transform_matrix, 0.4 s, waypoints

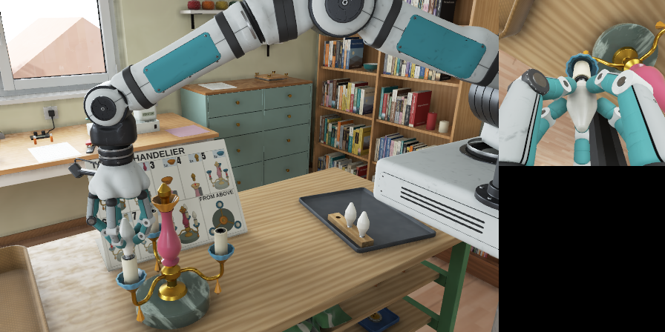R 385 621 241, 0 0 -100, -25 -97 0, 32, tips 0 -23 146, 22 -8 146, 15 19 146, -14 20 146, -22 -8 146. Base. Camera -332 748 628, 82 -46 -34, -49 -87 -1
matrix: 0.969 -0.245 0.004 0.385 -0.245 -0.969 0.002 0.621 0.003 -0.003 -1.000 0.241; gripper: 0.032; thumb: 0.000 -0.023 0.146; index: 0.022 -0.008 0.146; middle: 0.015 0.019 0.146; ring: -0.014 0.020 0.146; little: -0.022 -0.008 0.146
base: 0.000 0.000 0.000

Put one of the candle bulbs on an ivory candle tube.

matrix: 0.969 -0.246 0.004 0.385 -0.246 -0.969 0.002 0.620 0.004 -0.003 -1.000 0.239; gripper: 0.039; thumb: 0.000 -0.027 0.146; index: 0.025 -0.009 0.146; middle: 0.017 0.023 0.145; ring: -0.017 0.022 0.146; little: -0.026 -0.009 0.145
